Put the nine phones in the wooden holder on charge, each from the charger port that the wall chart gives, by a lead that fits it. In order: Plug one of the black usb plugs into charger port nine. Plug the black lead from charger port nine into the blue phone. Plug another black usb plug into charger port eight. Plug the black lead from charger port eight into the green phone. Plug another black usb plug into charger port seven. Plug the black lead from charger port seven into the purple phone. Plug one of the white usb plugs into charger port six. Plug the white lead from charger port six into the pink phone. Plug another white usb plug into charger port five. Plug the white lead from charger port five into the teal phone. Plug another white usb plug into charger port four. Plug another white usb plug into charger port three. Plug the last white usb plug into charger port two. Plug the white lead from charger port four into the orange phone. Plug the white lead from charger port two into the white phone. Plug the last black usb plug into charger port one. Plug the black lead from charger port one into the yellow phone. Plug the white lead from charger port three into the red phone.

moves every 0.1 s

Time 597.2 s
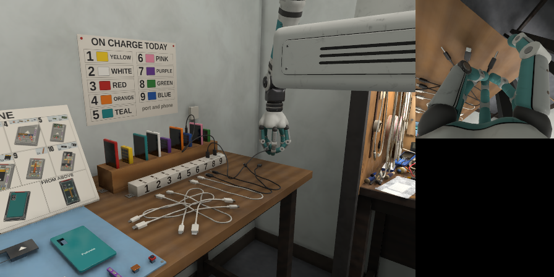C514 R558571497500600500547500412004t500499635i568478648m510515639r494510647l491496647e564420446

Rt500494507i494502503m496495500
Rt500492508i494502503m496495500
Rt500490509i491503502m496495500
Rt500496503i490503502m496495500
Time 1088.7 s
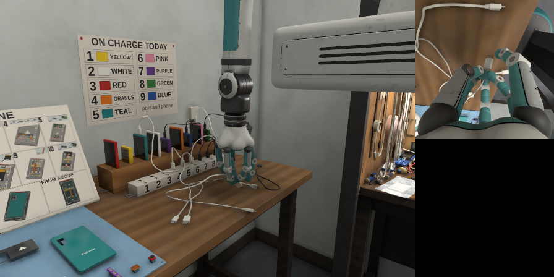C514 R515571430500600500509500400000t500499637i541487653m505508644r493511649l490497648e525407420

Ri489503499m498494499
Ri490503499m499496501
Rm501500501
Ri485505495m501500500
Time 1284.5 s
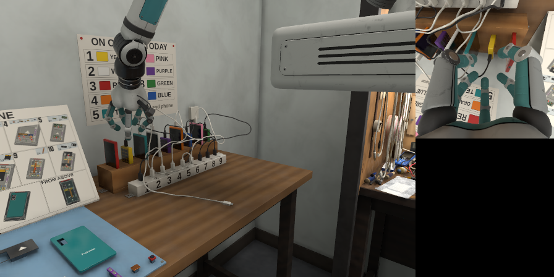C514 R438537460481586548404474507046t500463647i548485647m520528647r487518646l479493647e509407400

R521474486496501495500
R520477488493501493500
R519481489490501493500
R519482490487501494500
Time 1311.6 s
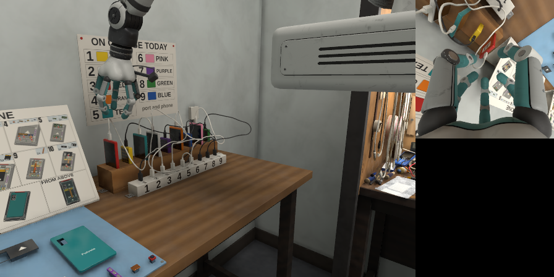C514 R428524454475596515420488442046t500463647i548484647m520528646r487518646l479493646e515403402

hold
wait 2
R509488494t500500492i553483491m502503493r492511492l439480502
R517476489499500500500t500496497i558481488m504505497r489515497l416473490
R526470487498504500500t500492501i549484487m506508501r487517501l424475486
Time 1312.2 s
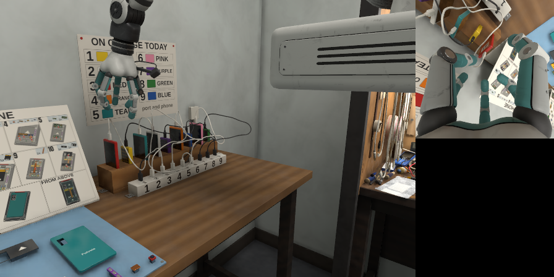C514 R431519451474596515420487442052t500463642i585472646m521529642r483524642l436479653e518398400

R532472488497508499500t500489505i524492487m507510505r489515505
R536478491496511499500t500489503i513496490m507510503r491512503l484495489
R538485494495514498500t500489501m507510501r492511501l488496491
R539490496494515498500t500489500m507510500r493510500l491497492
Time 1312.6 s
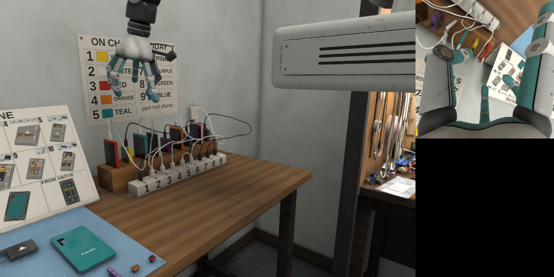C514 R446510447478597513411486456084t500450646i611464631m529540646r471540646l394466635e529388395

R538491497494515498500t500488500i502499498m507510500r493510500
R538492497495516498500t500488500m507510500r493510500
R538492497495516498500t500488500m507510500r493510500
R538493497495515498500t500489500m507510500r493510500
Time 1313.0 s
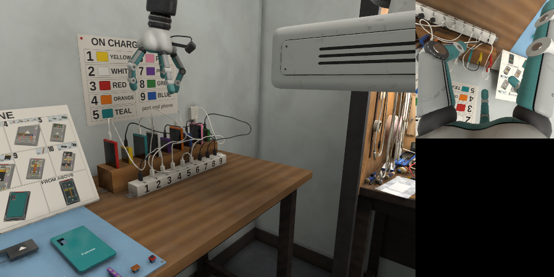C514 R462507445482598510403485479112t500435647i612463630m537552647r463552646l388463629e538382393

R537493497495515498500t500489500m507510500r493510500
R531494498496513498500t500489500m507510500r493510500
R524495498498509498500t500489500m507510500r493510500
R514498499499505499500t500490501m507509500r493509500
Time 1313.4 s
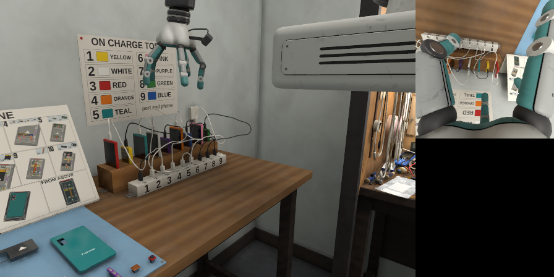C514 R475505444486599508401486498141t500421647i613463629m546564647r454564647l387463629e545378390

Rt500488500m507509500r493509500
Rt500493500
Rt500495499
Rt500499500
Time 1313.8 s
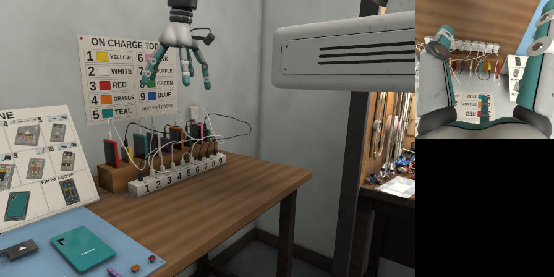C514 R476505444487599508401487500158t500411647i613463629m553573647r447573647l387463629e545378390

hold
hold
hold
hold
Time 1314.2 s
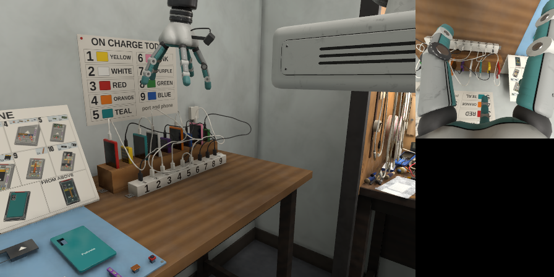C514 R476505444487599508401487500158t500410647i613463629m553573647r447573647l387463629e545378390

hold
hold
hold
hold
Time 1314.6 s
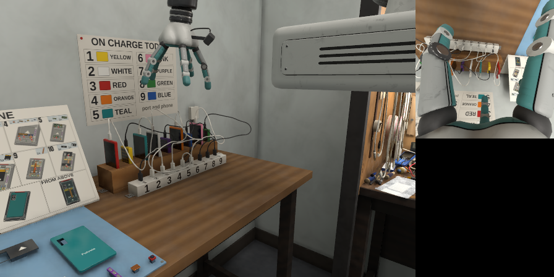C514 R476505444487599508401487500158t500410647i613463629m553573647r447573647l387463629e545378390

done
